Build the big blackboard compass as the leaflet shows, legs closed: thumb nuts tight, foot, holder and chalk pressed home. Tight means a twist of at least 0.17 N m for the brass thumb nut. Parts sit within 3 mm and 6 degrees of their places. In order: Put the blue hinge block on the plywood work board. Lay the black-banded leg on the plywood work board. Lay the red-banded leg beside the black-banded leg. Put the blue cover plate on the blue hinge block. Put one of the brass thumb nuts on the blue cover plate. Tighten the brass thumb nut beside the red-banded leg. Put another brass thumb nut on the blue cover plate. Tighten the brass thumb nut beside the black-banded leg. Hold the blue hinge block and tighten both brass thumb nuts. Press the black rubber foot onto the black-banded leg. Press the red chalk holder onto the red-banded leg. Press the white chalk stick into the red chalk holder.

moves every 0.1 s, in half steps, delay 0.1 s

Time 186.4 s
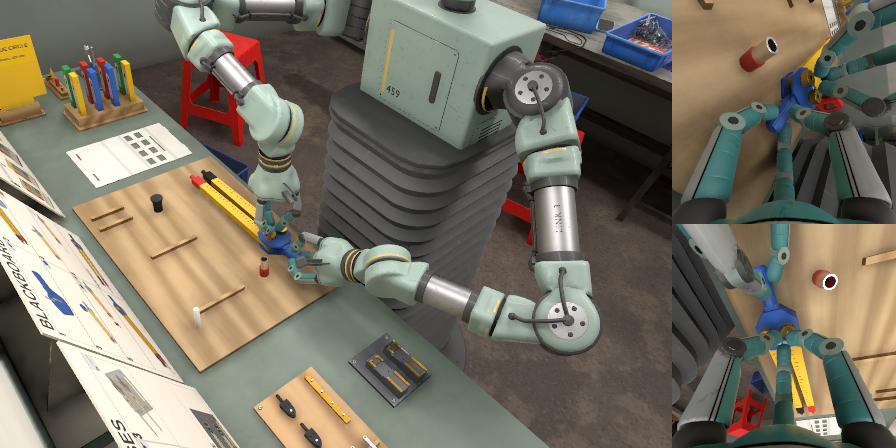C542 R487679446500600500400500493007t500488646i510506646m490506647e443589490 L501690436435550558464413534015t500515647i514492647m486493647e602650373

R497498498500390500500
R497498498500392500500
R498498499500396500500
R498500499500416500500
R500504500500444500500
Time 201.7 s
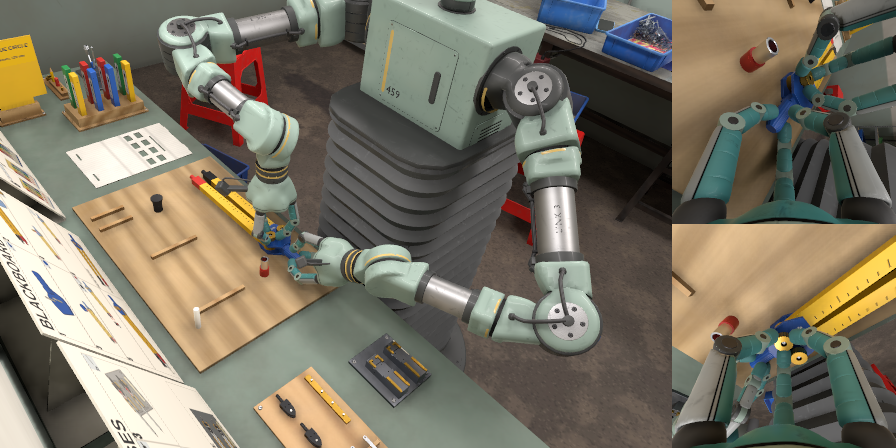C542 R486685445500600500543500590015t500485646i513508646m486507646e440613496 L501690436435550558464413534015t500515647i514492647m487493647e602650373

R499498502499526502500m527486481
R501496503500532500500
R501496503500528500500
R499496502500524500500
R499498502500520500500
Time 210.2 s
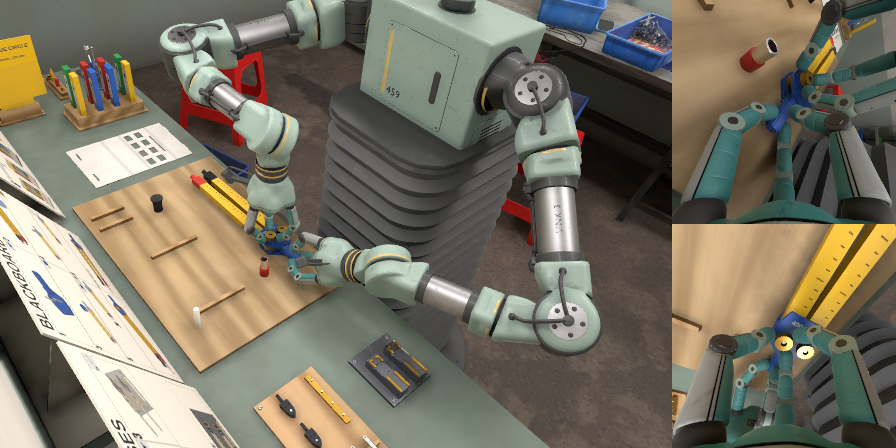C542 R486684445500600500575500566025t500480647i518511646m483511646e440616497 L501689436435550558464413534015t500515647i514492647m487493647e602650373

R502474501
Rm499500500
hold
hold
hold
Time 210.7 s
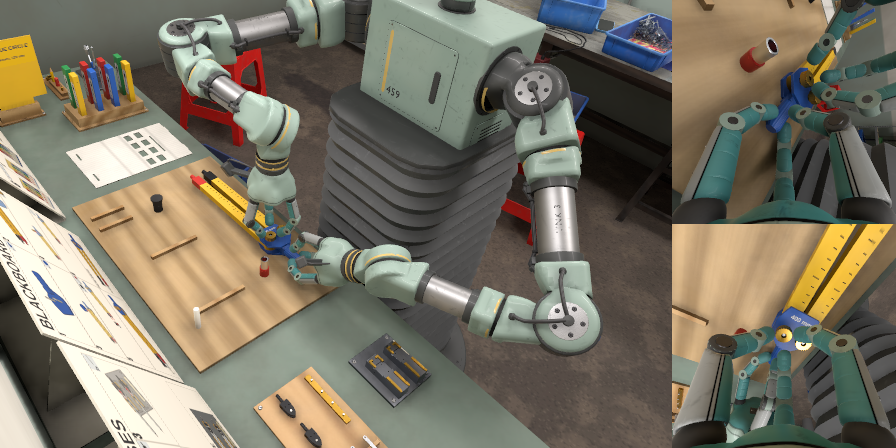C542 R486680445500600500575500566026t500479647i518511646m482511646e440614497 L501689436435550558464413534015t500515647i514492647m487493647e602650373

hold
R501498503500480500500
R502498504500456500500
R504498505500426500500
R506496506500408500500
R506496509500398500500
R506496509500396500500
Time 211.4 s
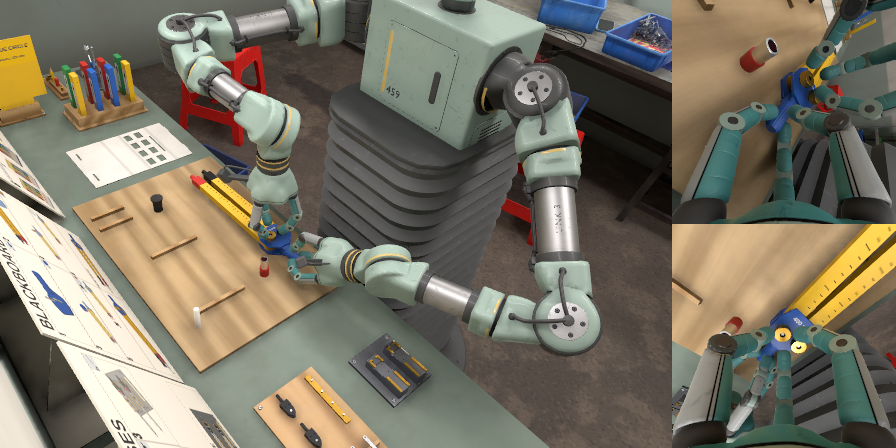C542 R487680446500600500549500587026t500479647i518511646m482511646e440611496 L501689436435550558464413534015t500515647i514492647m487493647e602650373

R506498509500394500500
R506498506500394500500
R506498506500394500500
R507498507500394500500
R507496507498394499500
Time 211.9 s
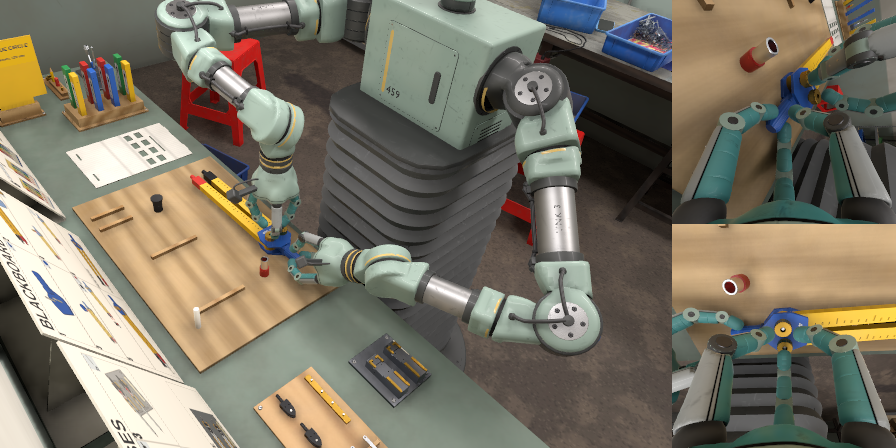C542 R488680447500600500475500597026t500479647i518511646m482511646e440603494 L501689436435550558464413534015t500515647i514492647m487493647e602650373

R506498509500394500500
R505496508500394500500
R506498509500394500500
R507498507500394500500
R507498507500394500500
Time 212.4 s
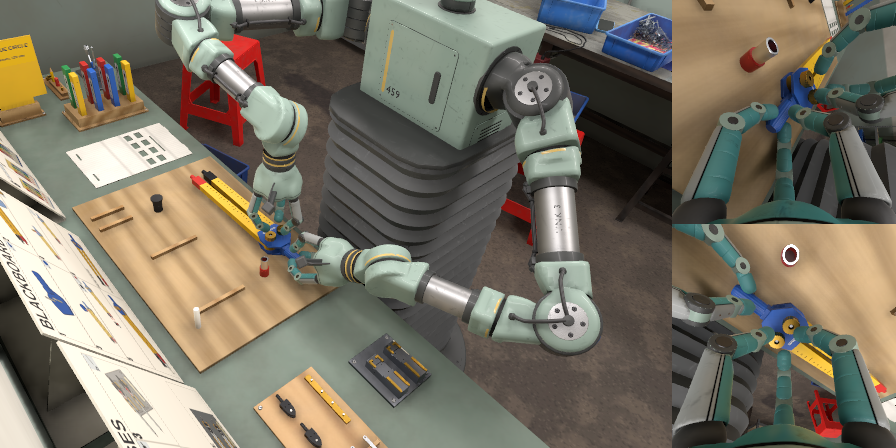C542 R489680448500600500415500553026t500479647i518511646m482511646e441596492 L501689436435550558464413534015t500515647i514492647m487493647e602650373

R507498507500394500500
R506496506500394500500
R506498509500394500500
R505498508500392500500
R506498509500392500500
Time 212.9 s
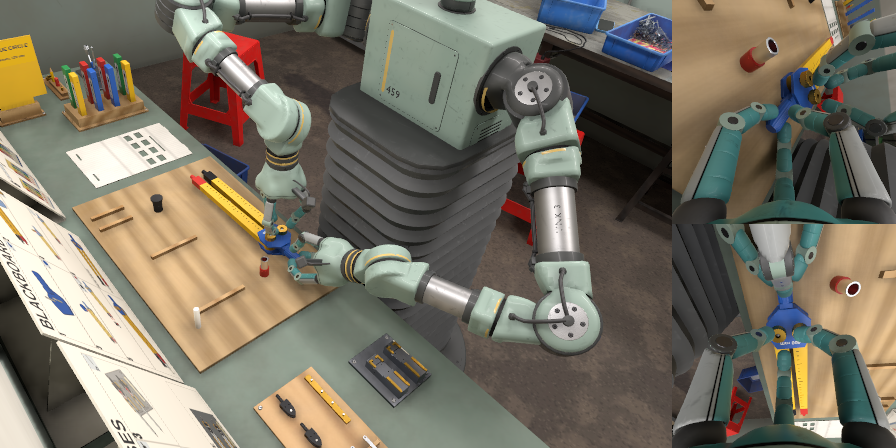C542 R490680449500600500402500479026t500479647i518511646m482511646e443589490 L501689436435550558464413534015t500515647i514492647m487493647e602650373

R506498506500394500500
R507498507500400500500
R506502506500410500500
R505512508502436501500
R502520504500464500500
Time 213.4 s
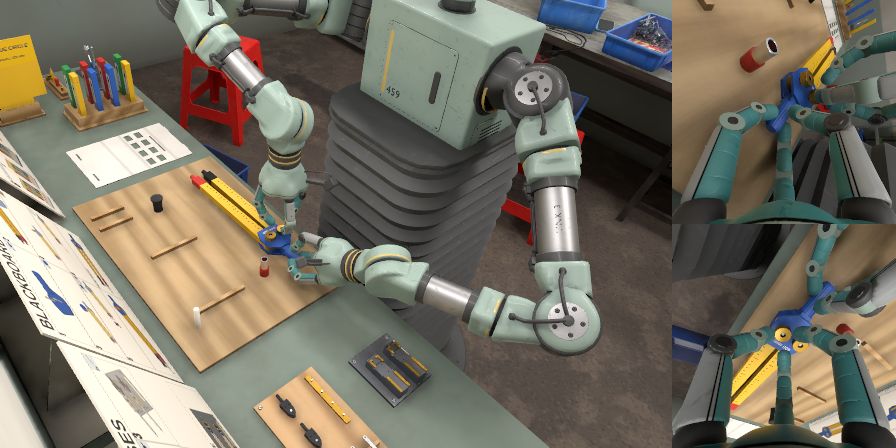C542 R492680450500600500442500418026t500479647i518511646m482511646e446583487 L501689436435550558464413534015t500515647i514492647m487493647e602650373

R501524503
R502520501
R501512503
R501506503
hold
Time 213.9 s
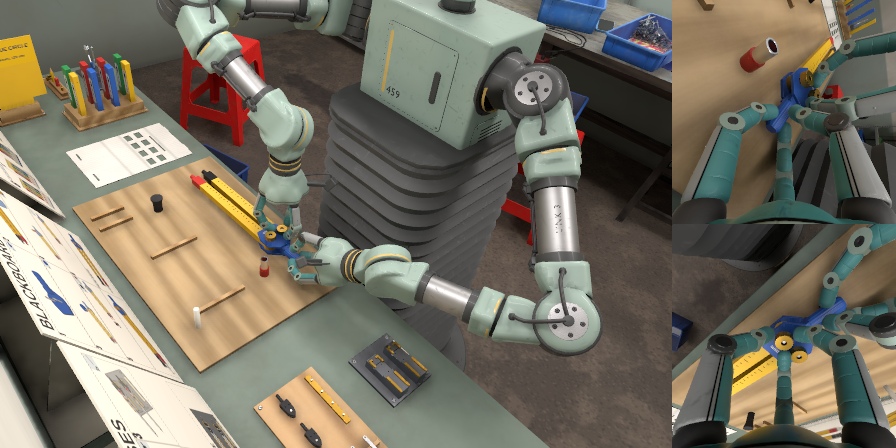C542 R492684450500600500456500410026t500479647i518511646m482511646e446585485 L501689436435550558464413534015t500515647i514492647m487493647e602650373

hold
hold
Rt500504500i497498500m503498500
Rt500505500i496498500
Rt500505500i496498500m504498500
Rt500505500i496498500m504498500
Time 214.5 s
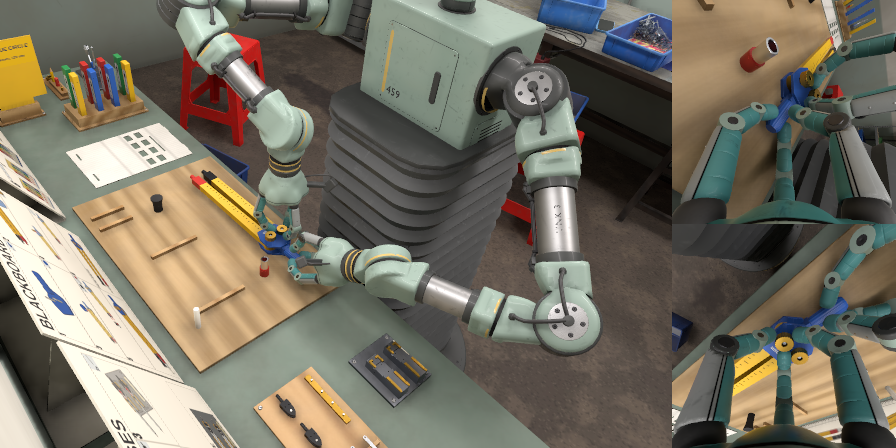C542 R492685450500600500456500410021t500482647i516509646m484510646e446586485 L501689436435550558464413534015t500515647i514492647m487493647e602650373

Rt500500499i498499500m501499500
Rt500509495i490494494m510494494
Rt500517490i479488486m520488486 Lm541498473
Rt500523487i472484479m527484480
R502496501500502500500
R502496501500514500500i474485481m526486482
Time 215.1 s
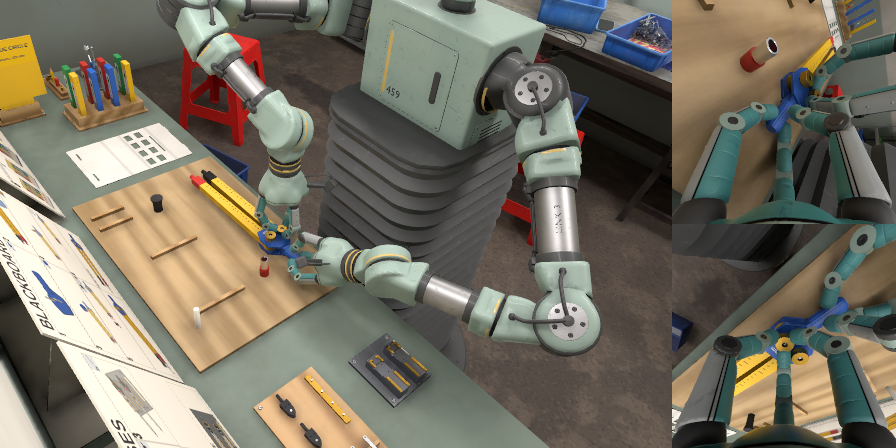C542 R492685451500600500456500410014t500485646i513508646m486508645e446586485 L501689436435550558464413534015t500515647i514492647m487493646e602650373

R502496501500526500500
R500496500500530500500
R499496502500526500500
R500496500500522500500
R501496503500520500500i472487481m525483482
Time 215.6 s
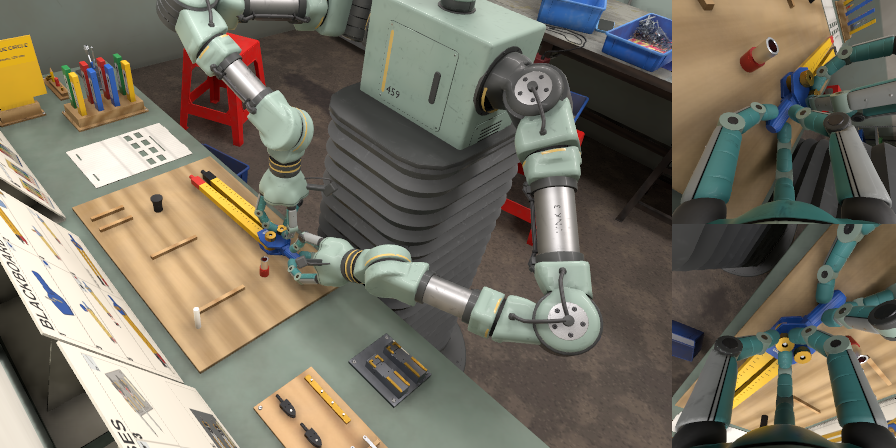C542 R492685450500600500443500418014t500486645i514506646m487509645e445587486 L501689436435550558464413534015t500515647i514492647m487493646e602650373

R502496501499520502500t500518490i474490484m521484485
R501496503499520502500t500514493i479493488m516486489
R501496503500520500500i479494488
R501496503500520500500t500515492i477493487m517485488
R499496502500520500500t500518490i474492484m520483485
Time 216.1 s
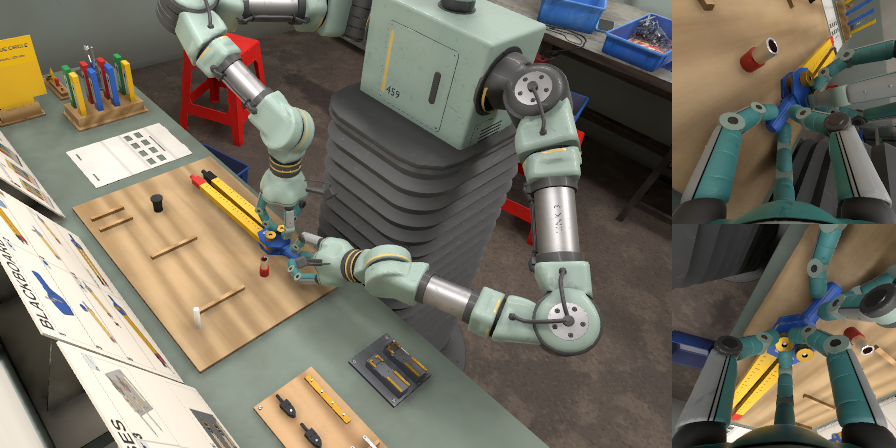C542 R492685450500600500432500427014t500485646i514505646m487510645e445588486 L501689436435550558464413534015t500515647i514492647m487493646e602650373

R499496502500520500500t500520489i472491482m523482483
R499496502500520500500t500521488i471490481m524481482
R501496503500520500500
R501496503500520500500m523481481
R501496503500520500500
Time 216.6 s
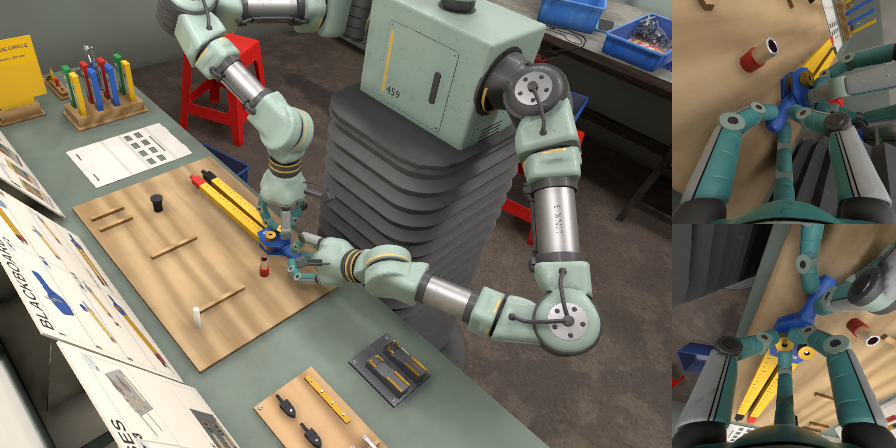C542 R492685450500600500421500438014t500486646i514506645m487509645e444590487 L501689436435550558464413534015t500515647i514492647m487493646e602650373

R501496503500520500500i470491481
R499496502499520502500
R501496503499520502500 Lm541497474
R501496503498520499500
R501496503498520499500i470492480m523480481
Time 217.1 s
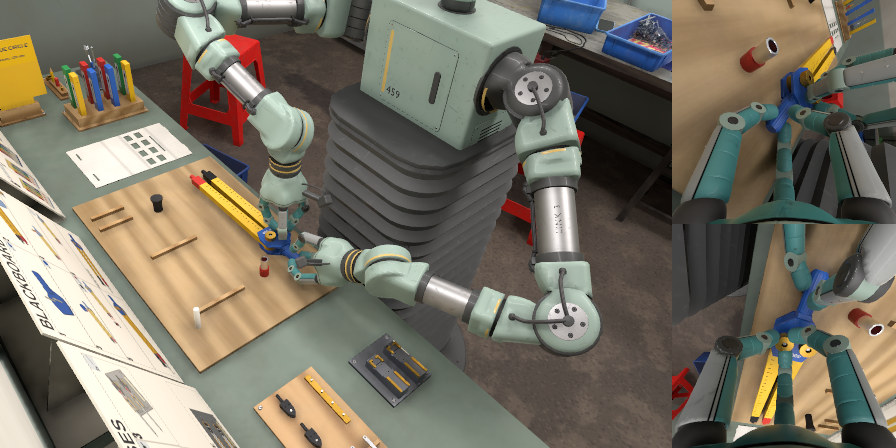C542 R492685450500600500414500449014t500486646i514506645m487509645e444591488 L501689436435550558464413534015t500515647i514492647m487493647e602650373

R499496502500520500500
R499496502500520500500
R499496502500520500500i469493480m523479481
hold
hold
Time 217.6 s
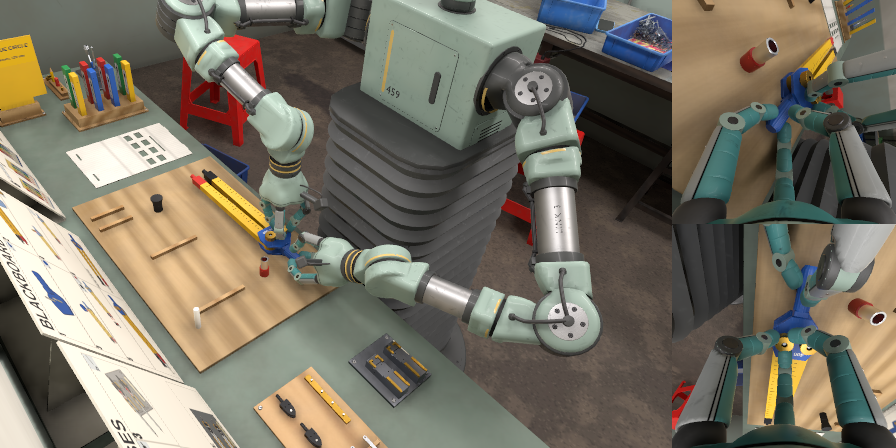C542 R492685450500600500408500461014t500486646i514506645m487509645e443593489 L501689436435550558464413534015t500515647i514492647m487493647e602650373

hold
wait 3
Ri469494480
hold
hold
R501496503500496500500t500511495i484495492m513489492
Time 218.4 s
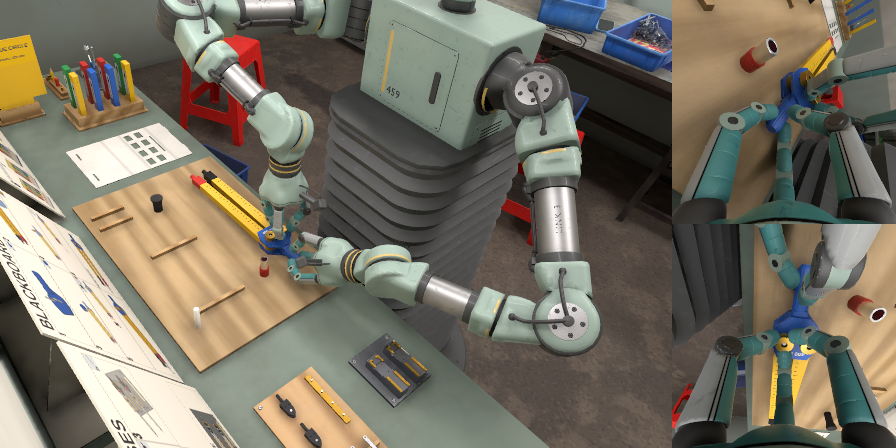C542 R492685450500600500407500464014t500486646i513507645m487509646e443593489 L501689436435550558464413534015t500515647i514492647m487493647e602650373

R501496503500490500500t500499500i500499500m501500500
R501496503500482500500t500499500i501501500m499501500
R501498503500478500500t500498500i502502500m498501500
R501498503500470500500t500498499i502502499m498501499
R501498503499462502500
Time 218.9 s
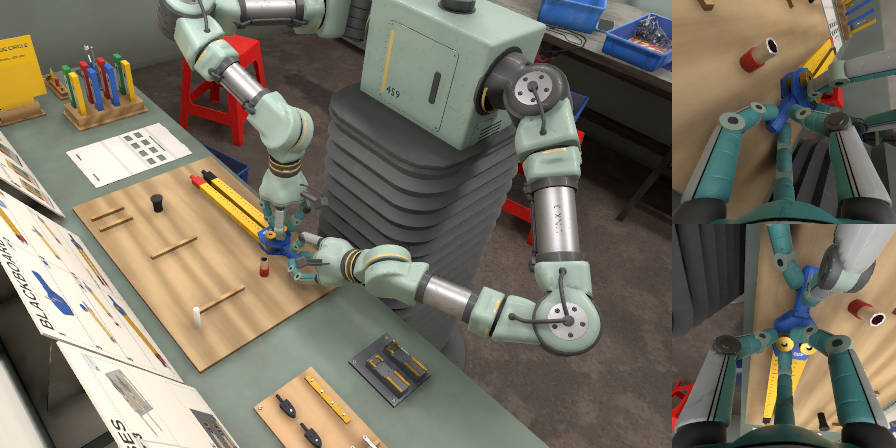C542 R492685450500600500411500455020t500483646i516508646m484510646e444592488 L501689436435550558464413534015t500515647i514492647m487493647e602650373

R499498502499446502500
R501498503500432500500
R501498503500418500500t500498501i501501501m499500501
R501498503500418500500
R502498501500440500500t500498501i501502501m498500501
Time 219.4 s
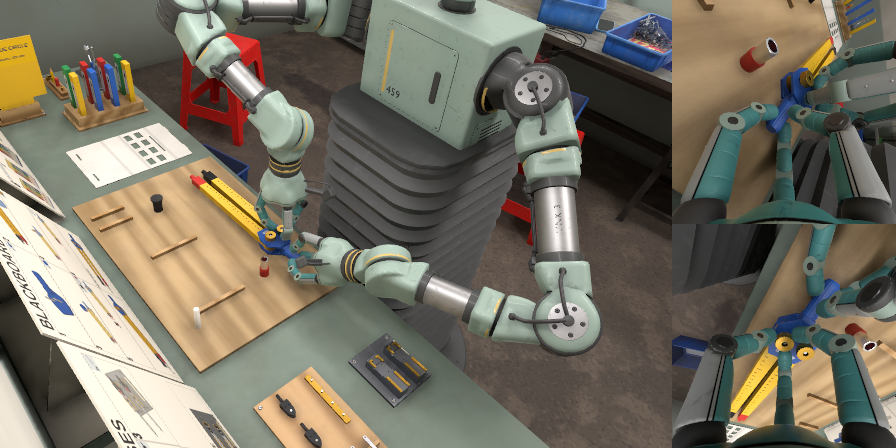C542 R492685450500600500434500425022t500481646i517509646m483511646e445588487 L501689436435550558464413534015t500515647i514492647m487493647e602650373

R502498501500468500500
Rt500499500
R499498502500498500500
hold
hold
R501498503
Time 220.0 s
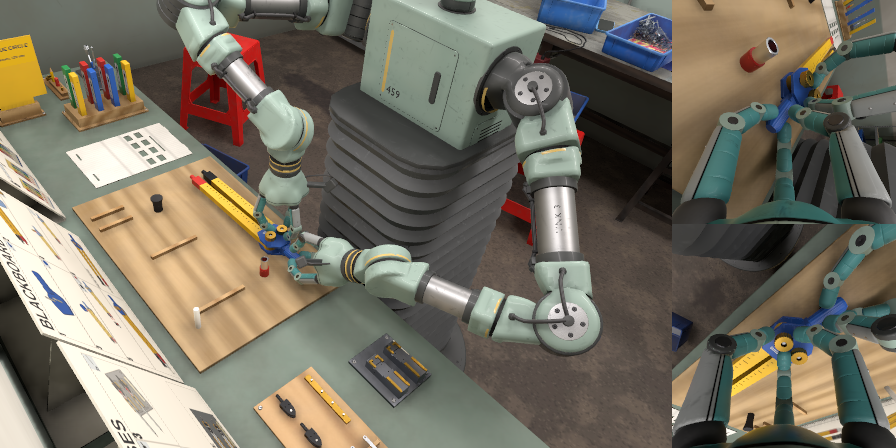C542 R492685450500600500456500410026t500479646i518510646m482511646e446586485 L501689436435550558464413534015t500515647i514492647m487493647e602650373

hold
Rt500504500i496498500m504498500 Li460504473
hold
Rt500504500i496498500m504497500
Rt500504500i496498500m504497500
Rt500504500i500500499m500499500
Rt500507496i489494494m511494494
Rt500515491i479488486m521488486
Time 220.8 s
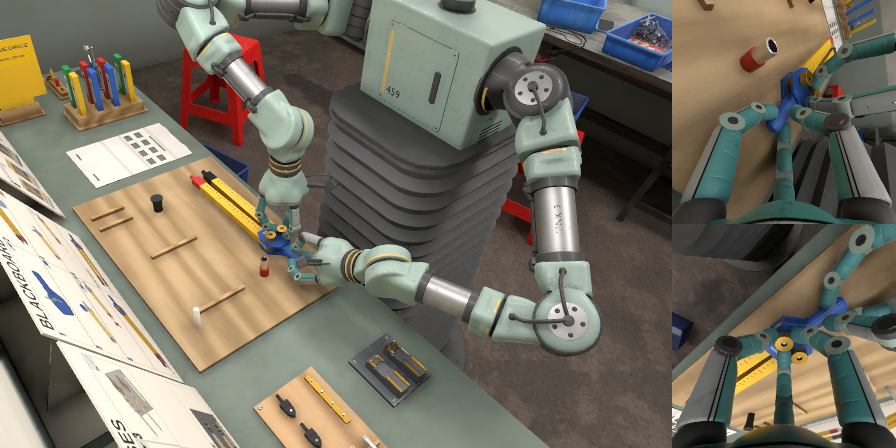C542 R492685450500600500456500410018t500484647i515509647m485509647e446586485 L501689436435550558464413534015t500515647i514492647m487493647e602650373

Rt500522486i472484479m529483478
R501498503500508500500t500521488i473485481m527484480
R501496503500520500500
R501496503500528500500t500520489i473487482
R501496503500528500500m527483480
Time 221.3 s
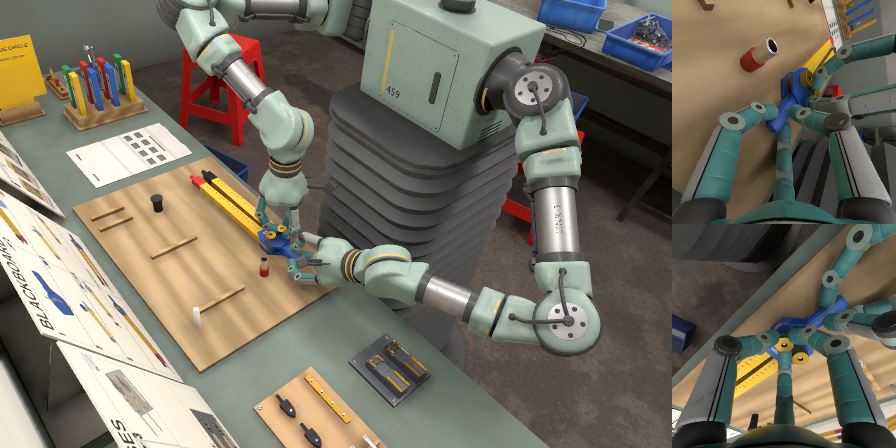C542 R492685450500600500449500414014t500486645i514506645m487509646e446587486 L501689436435550558464413534015t500515647i514492647m487493647e602650373

R501496503500524500500
R501496503500520500500i471489481m525481480
R499496502500518500500
R500496500500518500500i470491481
R500496500500518500500
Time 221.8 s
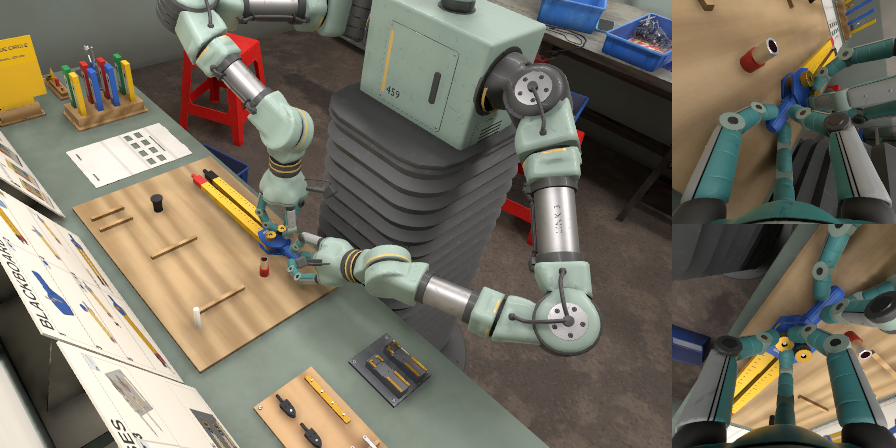C542 R492685450500600500436500423014t500486645i515504645m489510646e445588486 L501690436435550558464413534015t500515647i514492647m487493647e602650373

R501496503500518500500i469492481m523480481
R501496503497518501500
R501496503497518501500
R499496502500520500500t500520488i469493480m523479480
R499496502500520500500
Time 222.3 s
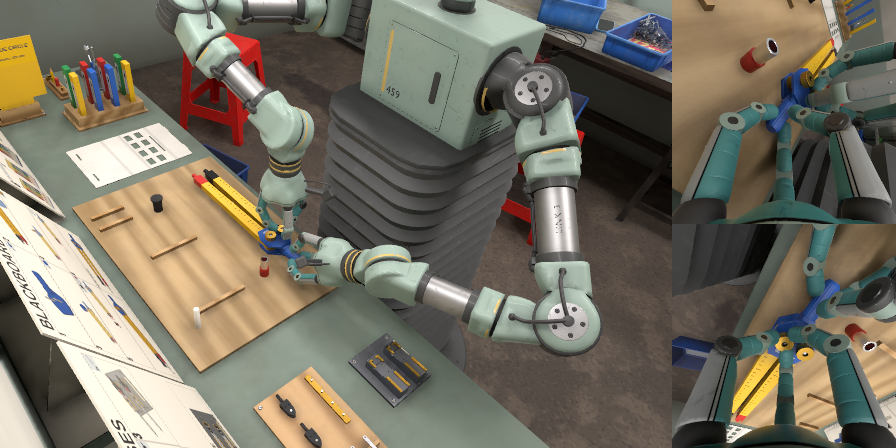C542 R492685450500600499428500430014t500486645i515505646m488510646e445589487 L501689436435550558464413534015t500515647i514492647m487493646e602650373

R499496502500520500500
R501496503500518500500i469493481m522478481
R501496503500516500500
Ri473487482
Li460503473
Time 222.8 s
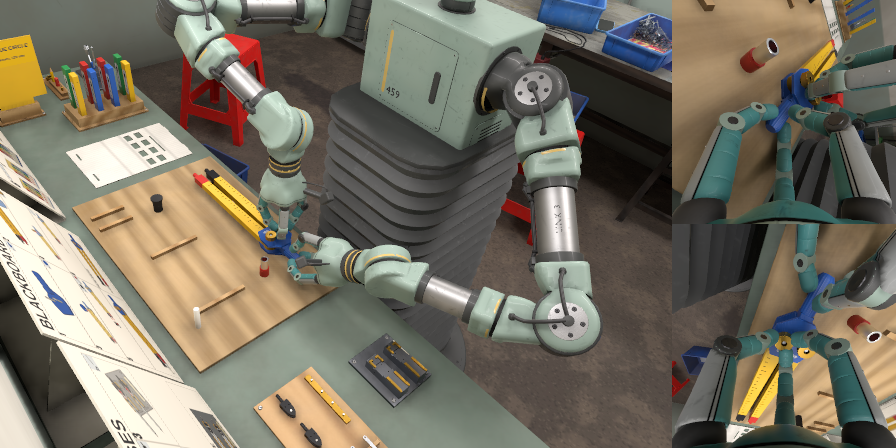C542 R492685450500600500420500441014t500485646i511511645m489509645e444590488 L501689435435550558464413534015t500515647i514492647m487493646e602650373

Ri475485482m521478482
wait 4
Ri475484482m520479481
hold
hold
Ri476484482
hold
hold
R502496504500506500500
R502496504500510500500i477483483m520479482
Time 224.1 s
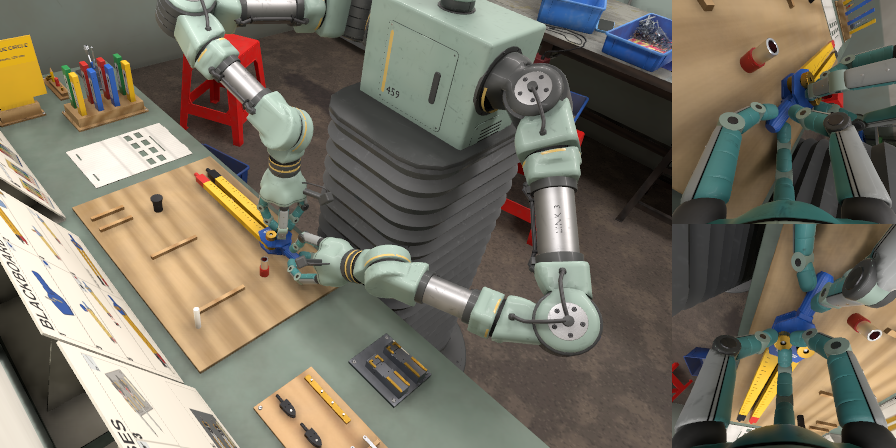C542 R492685450500600500419500441013t500484646i511509645m489508645e444591488 L501689436435550558464413534015t500515647i514492647m487493646e602650373

R502496504500514500500
R502496501500516500500
R502496501500516500500
R502496501499516502500
R502496501499516502500t501523487m518478483
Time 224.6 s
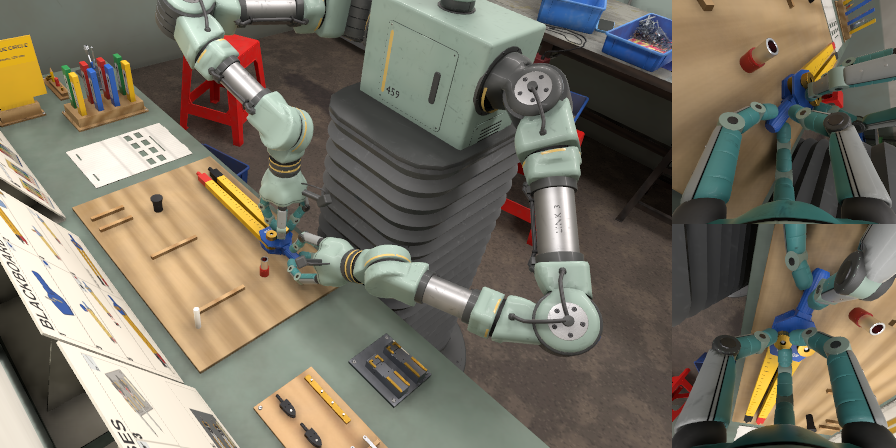C542 R492685451500600500414500449013t500483646i513508645m489508645e444591488 L501689436435550558464413534015t500515647i515492647m487492646e602650373

R502496501499516502500 Lm541498475
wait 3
Lm540498475
hold
R502496501500502500500t501524486i477484483m517478483
hold
hold
Rt501519490i481487488m516483487
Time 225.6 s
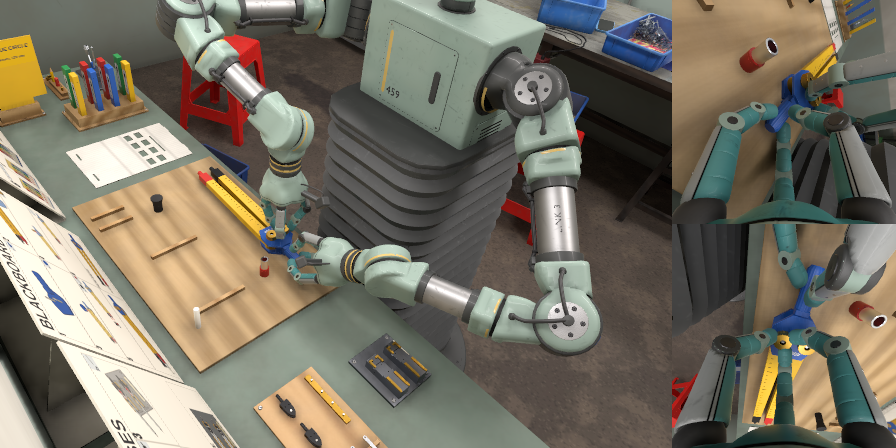C542 R492685451500600500410500456014t500483646i513507645m489508645e444592488 L501689436435550558464413534015t500515647i515492647m487492646e602650372

Rt500508497i492495496m506493496
Rt500499500i501500500m499500500
Rt500498500i501501500m498500500
Rt500497500i502501500m497501500
Rm498500499
Lm540499476
Rt500501499
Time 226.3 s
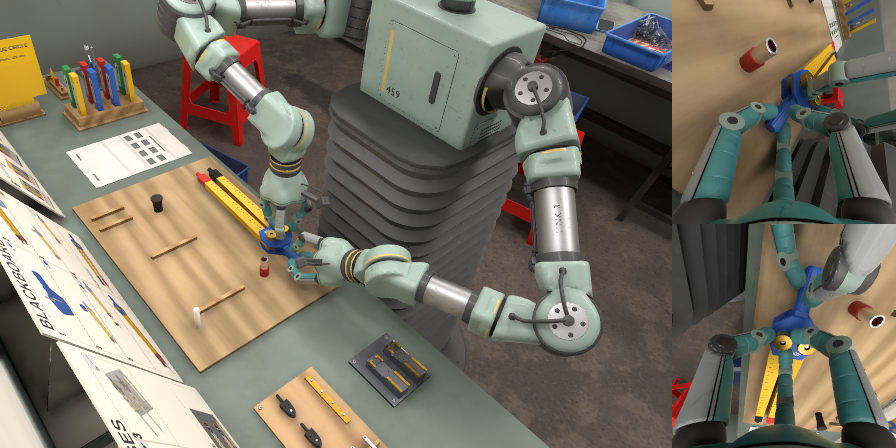C542 R492685450500600500410500456021t500479647i515509646m486510646e444592488 L501689436435550558464413534015t500515647i515492647m487492646e602650372

R499496502
R499490502
R499480502
R501474503
R501472503
R502478504t500499501i502501500m498501501
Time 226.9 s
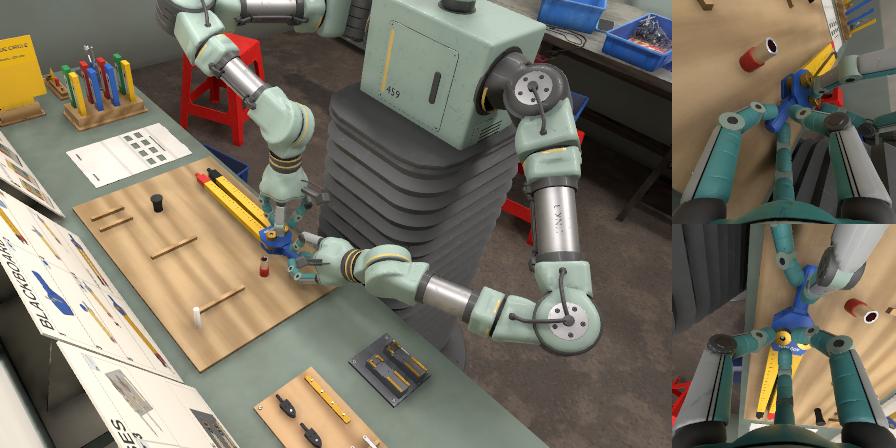C542 R492682450500600500410500456020t500480646i516509646m486510645e444590489 L501689436435550558464413534015t500515647i515492647m487492647e602650373

Rm497501501
Ri502501500m496501501
R499498502t500499500
hold
hold
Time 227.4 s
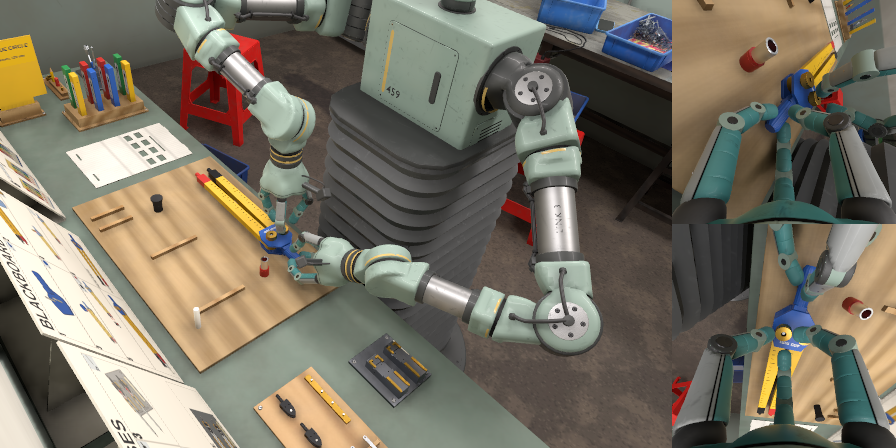C542 R492680451500600500410500456025t500479646i518510646m482511646e444588489 L501689436435550558464413534015t500515647i515492647m487492647e602650373

hold
hold
hold
Lm539500476
R502500501
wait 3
R501498503500482500500
R501498503500460500500
R502498501500434500500e509474489
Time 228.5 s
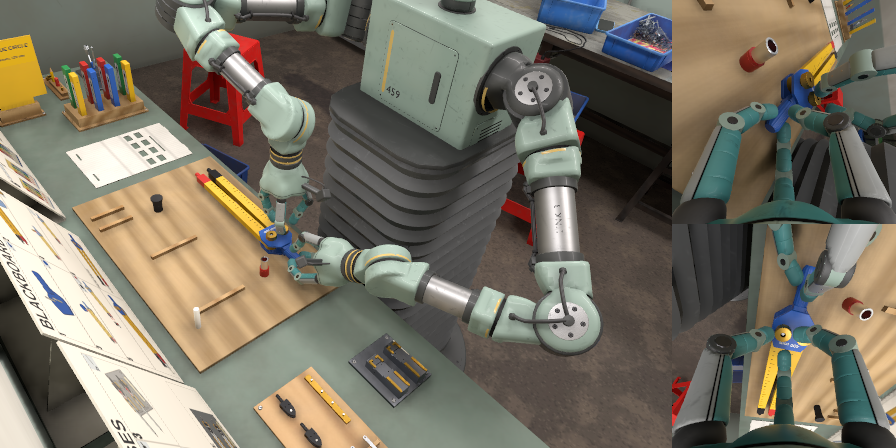C542 R492680451500600500412500452026t500479646i518510646m482511646e444588489 L501689436435550558464413534015t500515647i515492647m487492647e602650373

R504498500500420500500
R504500500500420500500
R503504502500430500500
R501512503500456500500
R501518503500478500500
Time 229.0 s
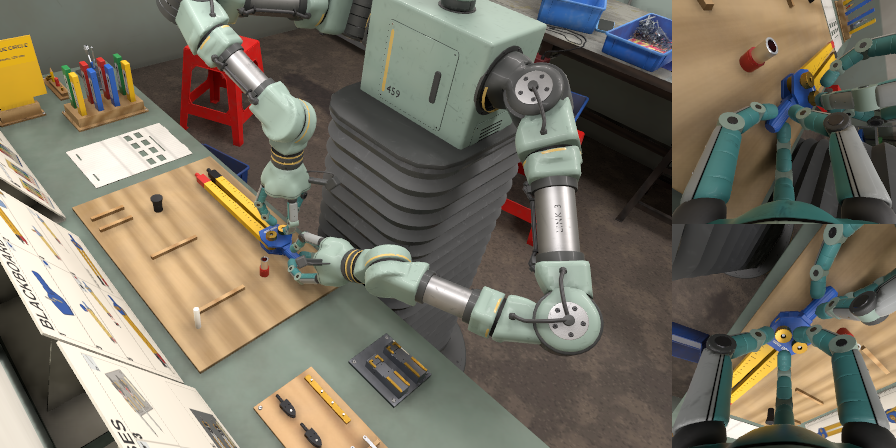C542 R492681450500600500444500417026t500479646i518510646m482511646e446584486 L501689436435550558464413534015t500515647i515492647m487492647e602649373

R499522502
R502520501
hold
hold
R499500502
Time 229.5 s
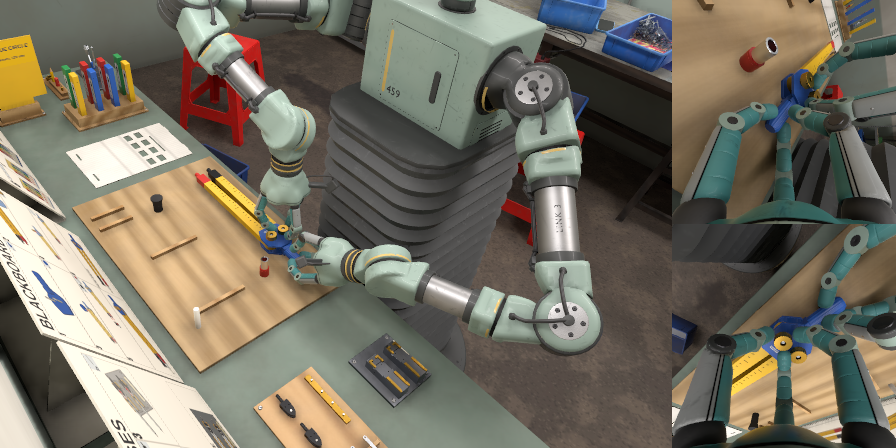C542 R493685450500600500452500412026t500479646i518510646m482511646e446586485 L501689436435550558464413534015t500515647i515492647m487492647e602649373

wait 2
R501498503
Rt500504500i497499500m503498500 Lm539501476
Ri497498500
Rt500504500i497498500m504498500
Ri497498500m504498500
Rt500499500i496498500m499500500
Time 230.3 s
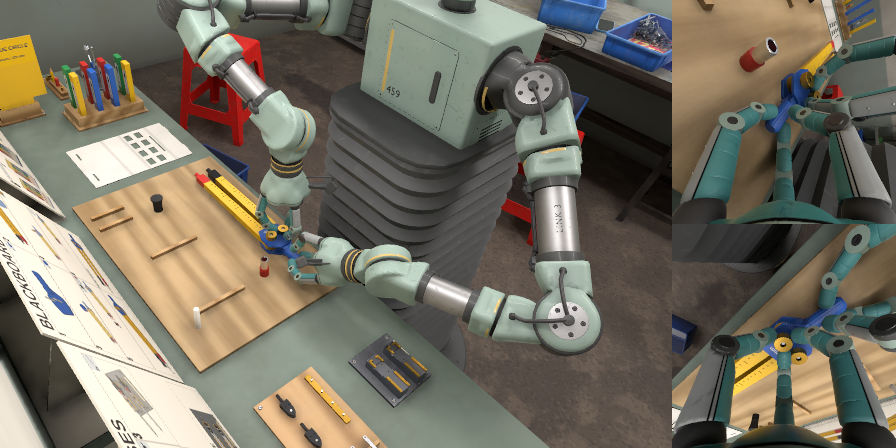C542 R492685450500600500452500412020t500482647i515509646m484510647e446586485 L501689436435550558464413534015t500515647i515492647m487492647e602649373

Rt500499500m499500500
Rt500505498i496498498m506496497
Rt500513495i487493492m516491492
hold
R501498503498512499500t500513494i485491491m517490491
R501498503498524499500t500514493i483490489m520489489
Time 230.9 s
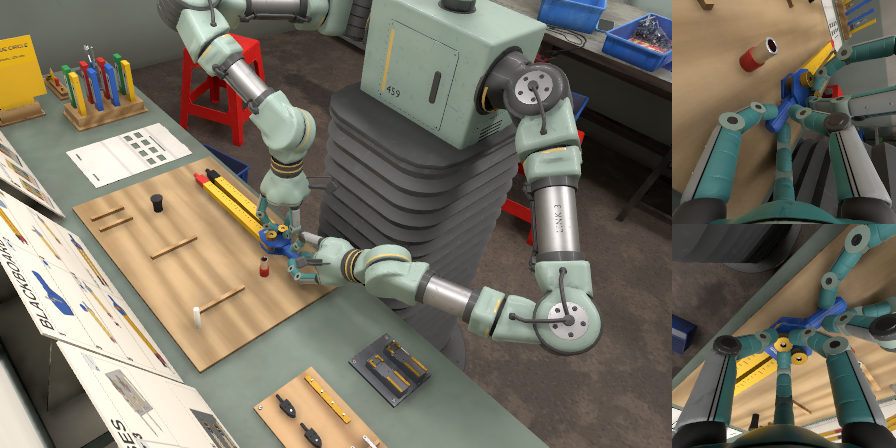C542 R492685450500600500452500412015t500484646i512507646m485509646e446586485 L501689436435550558464413534015t500515647i514492647m487492647e602649373

R499498502500530500500t500515492i481489488m521488487
R501498503500526500500i481490488
R502498501500520500500
R502498501500518500500i480492488m519487488
R501498503500518500500
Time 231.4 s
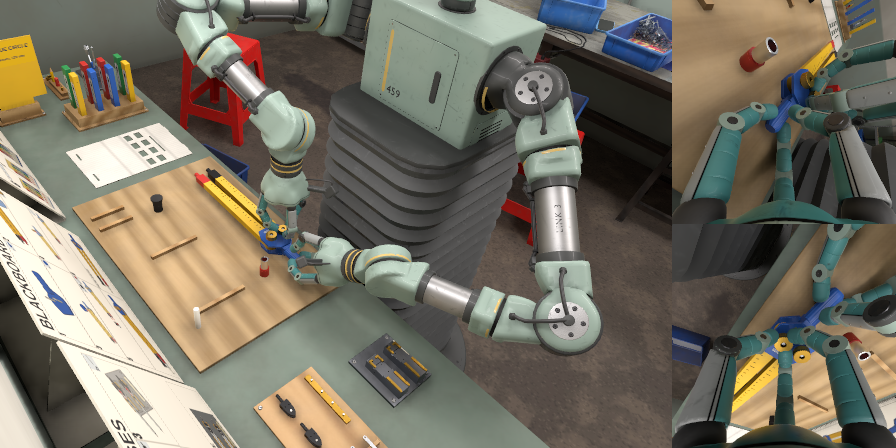C542 R492685450500600500437500422014t500484646i513505646m487510646e445588486 L501689436435550558464413534015t500515647i515492647m487492647e602649373

R501496503500518500500
R501496503500516500500i479493488m518485488
R502496501500516500500t500517491i476493485m520483485
R500498500500516500500t500519490i473492483m522482483
R499498502500518500500t500521488i471491480m525480480
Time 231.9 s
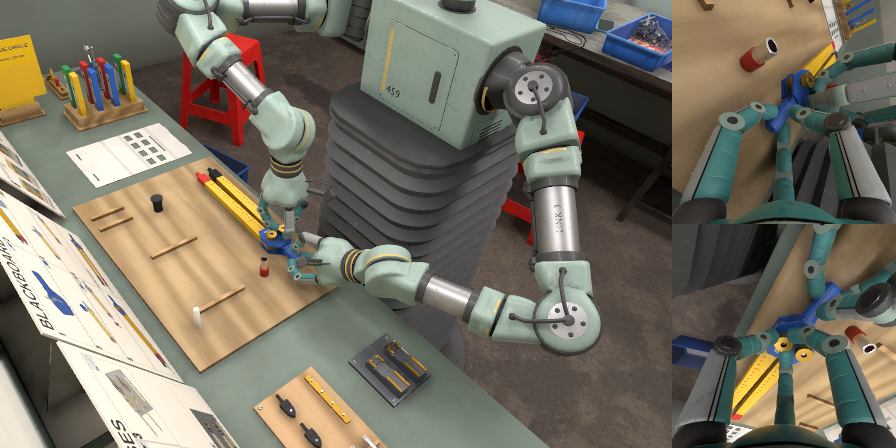C542 R493685450500600500428500430014t500485646i514505645m488510646e445589486 L501689436435550558464413534015t500515647i515492647m487492646e602649373

R499496502498518499500
R499496502497518501500i471492481m524479480
R501496503499518502500i470493481
R501498503500518500500
Rt501520488i469494481m523477480
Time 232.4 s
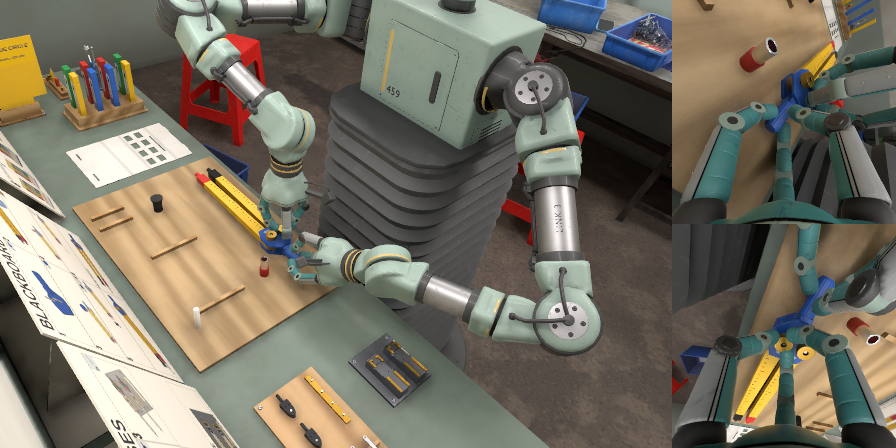C542 R492685450500600500420500439014t500485645i514503645m489511646e444590487 L501689436435550558464413534015t500515647i515492647m487492646e602649373

hold
R499496502t501520489i469496481m522476480
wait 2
Rt501520489i468497481m522475480
Rt501520488
Rt501520488i468498480m521474479
Lm538502477
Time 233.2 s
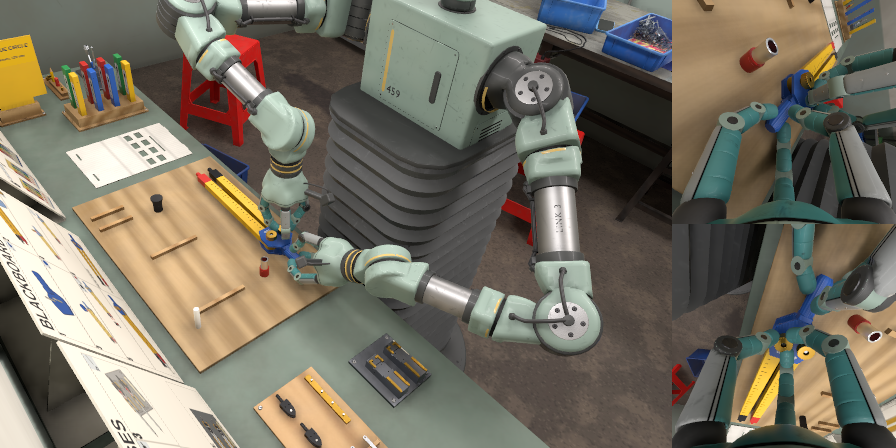C542 R493685450500600500418500442013t500485645i513504645m488511646e444591487 L501689436435550558464413534015t500515647i515492647m487492646e602649373

Rt501520488i467499480m521474479
Rt501520488
Rt501520488m521474479
Rt501511495i482498491m514488491
Rt500500501i500499500m501500500
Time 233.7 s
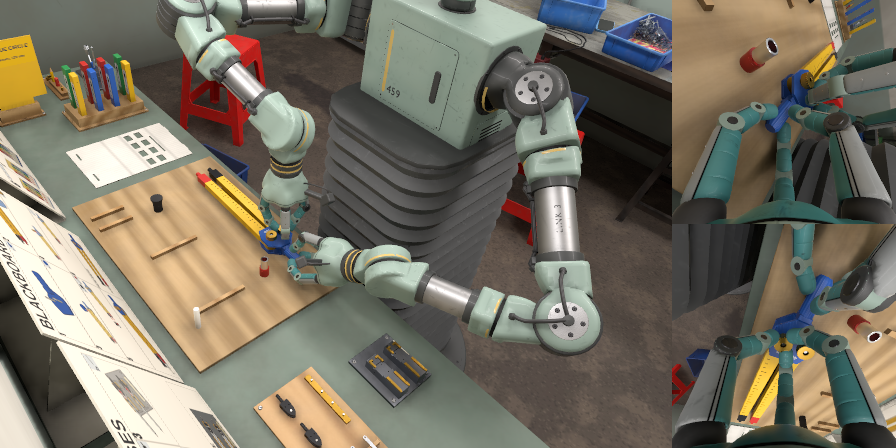C542 R493685450500600500418500442013t500485645i513504645m487510646e444591487 L501689436435550558464413534015t500515647i515492647m487492647e602649373

Rt500498500i501501500m499501500
Rt500497500i502502500m497500500
Rm497500500
Ri501502500
hold
hold
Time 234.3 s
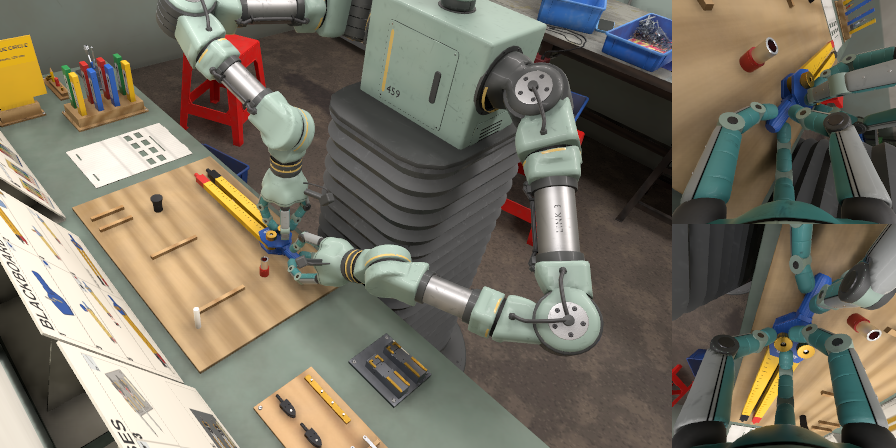C542 R492685450500600500418500443021t500481646i517506646m484512646e444591487 L501689436435550558464413534015t500515647i514492647m487492647e602649373

Rt500499500i501502500m499500500
Rt500498500i501503500m498499500
R502494501i501503500m498499500
R502486501t500498500i501503501m498499500
R502476501
R501472503
R501474503
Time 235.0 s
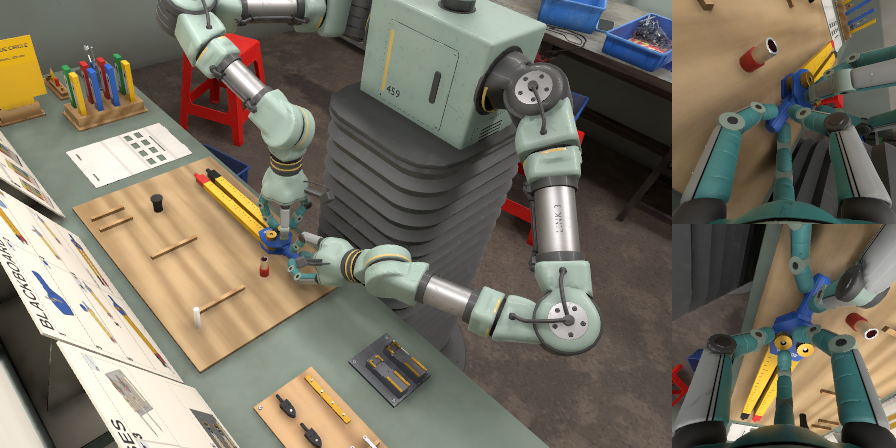C542 R492683450500600500418500443026t500479646i518510646m482511646e444590488 L501689436435550558464413534015t500515647i514492647m487492647e602649373

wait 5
L501498503500500500500
Lm538502477
Lm538502476
hold
L501498503
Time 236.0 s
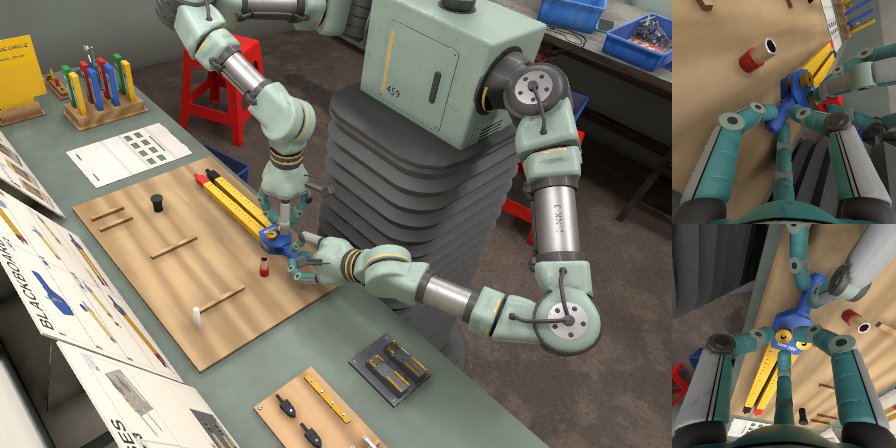C542 R492680450500600500418500443026t500479646i518510647m482511646e444587488 L501689436435549558464413534015t500515647i514491647m487492647e602649373

hold
Lm538503476
hold
L501498503
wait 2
Li460505473
hold
R496498502500504500500t500493500i506504500m494503500 Lt500507500i465501475m533500478
R486496503500516500500t500491500i508505500m492504500 L502502501t500515500i473496480m525495482
R467494503500534500500 L502504501501498498500t500522500i482490484m516489485
R444490502500556500500 L503504499t500525499i492484489m506483490
R425488502499576502500 L504502498499498497500t500521500i500481494m498480495
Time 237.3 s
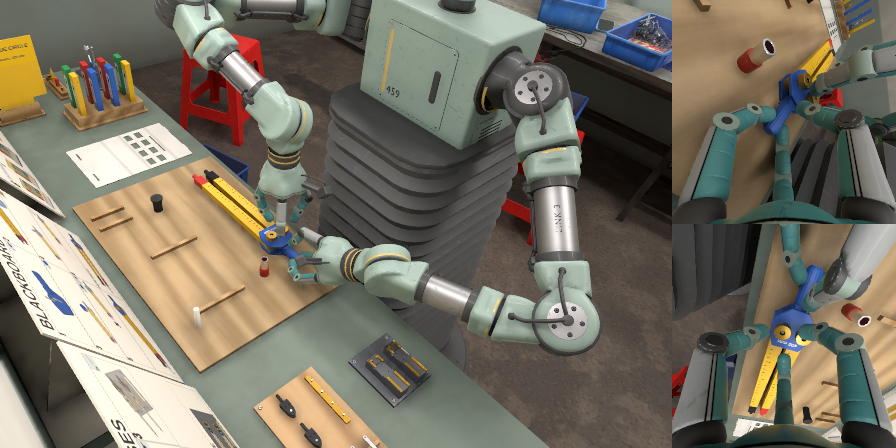C542 R490680450500600500414500449041t500471646i525514647m475514646e443588490 L501689436435549558464413534028t500529647i514487644m486489643e602650373

R411486503499592502500 L507502497i505481498m495479498
R405486501500598500500 L508502495t500506500i510482501m490481501
R402486502500602500500 L508502495i515483503m486483502
R400486501500602500500 L508498495i519484504m482483503
R402486502500602500500 L508488495i522485504m480484503
